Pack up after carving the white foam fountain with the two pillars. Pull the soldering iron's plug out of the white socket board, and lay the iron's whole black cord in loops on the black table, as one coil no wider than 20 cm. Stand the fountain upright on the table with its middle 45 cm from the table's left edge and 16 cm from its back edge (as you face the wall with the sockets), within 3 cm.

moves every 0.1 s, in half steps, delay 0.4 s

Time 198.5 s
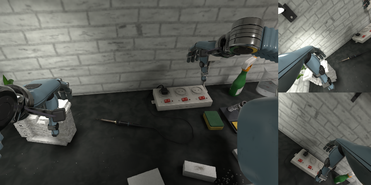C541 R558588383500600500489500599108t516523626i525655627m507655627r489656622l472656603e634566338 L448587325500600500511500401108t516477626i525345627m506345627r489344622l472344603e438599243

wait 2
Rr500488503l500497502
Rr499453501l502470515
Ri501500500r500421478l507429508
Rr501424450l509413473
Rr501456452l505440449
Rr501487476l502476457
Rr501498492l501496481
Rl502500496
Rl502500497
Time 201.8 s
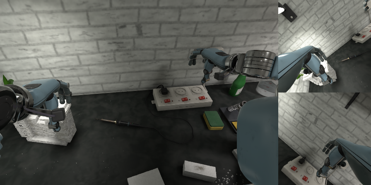C541 R565599393482594529467467588077t516539630i526633627m507633627r490563571l479560563e663585327 L448587325500600500511500401078t516461630i526367627m506367627r491437572l479439563e438599243

R505512505502482500500t500507501i499495500m500495500r500500497l501500497 L500500500t500489500
R507512504502482501500t500501500i500499500m500499500r500500501l501500500 Lt500488499
R507512503502480501500t500507500i500496500m500496500r500500499l501500498 Lt500499500i500503500m500502500r500500499l501500499
R505512503502480501500t500502499i500502500m500502500r500500502l501500501 Lt500495500i499506499m500506499r500500496l501500497
R500512502502482501500t500502500i500499500m500499500r500500499l501500499 Li500502500m500502500r499500500l501500499
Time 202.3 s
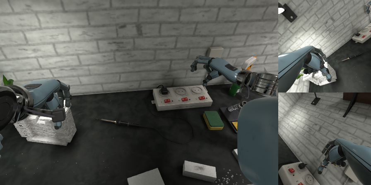C541 R569608397465587534447451569063t516547628i526627627m506627627r490563571l479560563e671590318 L448587325500600500511500401054t516450628i526380627m506379627r491437572l479439563e438599243

R500510502502482500500i500503500m500502500r500500501l501500501 Lt500499500i500498500m500499500r500500501l501500501
R498506500501484498500r500500501 Lt500499500
R504500499501488496500 Lr500500501
R506502499501490494500m500501500
R505504497499490494500
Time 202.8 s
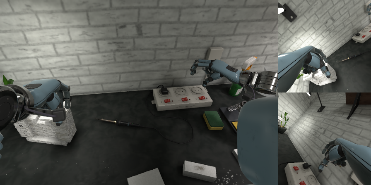C541 R570612398458586529435449557056t516552628i525624627m506625627r491563570l479560562e670582317 L448587325500600500511500401040t516441628i525385627m506384627r491437570l479439562e438599243

R501504496498488492500
R497502497500488492500
R497502497499488494500
R499502496499486494500
R497502495501486494500
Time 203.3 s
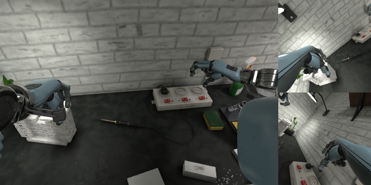C541 R570612397458587525427451548058t516552628i526626627m506626627r491563571l479560563e664567317 L448587325500600500511500401042t516441628i526382627m506382627r491437572l480440563e438599243

R497504495501488494500
R497504497499488494500
R497500495500484492500e484492510
R485498481505464476500e468486520
R476498467507442459500e440478535
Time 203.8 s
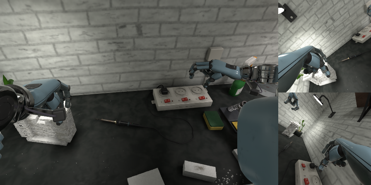C541 R570613396460590520419456538058t516552628i526626627m506626627r491563571l479560563e658562319 L448587325500600500511500401042t516441628i526382627m506382627r491437572l480440563e438599243

R471498455513434450500e433478536
R468496450518434446500e431478531
R467492446525436447500e431474522
R466490442531436450500
R467488440539436454500
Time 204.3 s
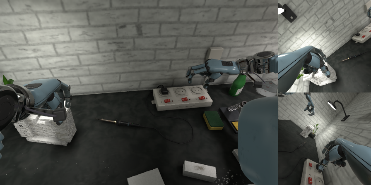C541 R567614390477597512403476504058t516552628i526626627m506626627r491563571l479560563e647558326 L448587325500600500511500401042t516441628i526382627m506382627r491437572l480440563e438599243

R469486437542436459500e449454483
R471484437545436463500e464460478
R476484440548434468500e473462473
R481482445547432473500e487468472
R485480452546432477500e497478478 L501498498
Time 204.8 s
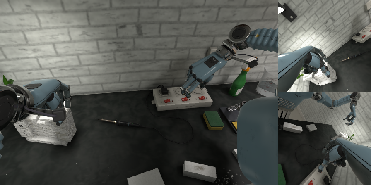C541 R559611376510592538420530448058t516552628i526626627m506626627r491563571l479560563e630547327 L448587325500600500511500401042t516441628i526382627m506382627r491437572l480440563e438599243

R491480461543430480500e508492490
R497478468539426481500e516504498
R502478481536426479500e516506500
R506478492536426477500e517510504
R511478502533426474500e517508502 L504508501502504501500
